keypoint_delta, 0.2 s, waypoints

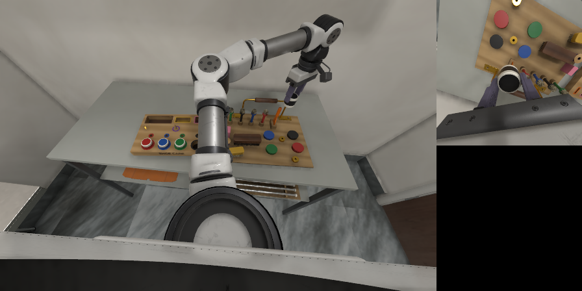R 306 387 505, 0 100 0, -85 1 -53, 45. Base. Head 4 56. Camera 597, 0 83 56, 100 0 0

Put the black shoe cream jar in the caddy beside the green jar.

R410521474499500492502499505 B500500500 E498499
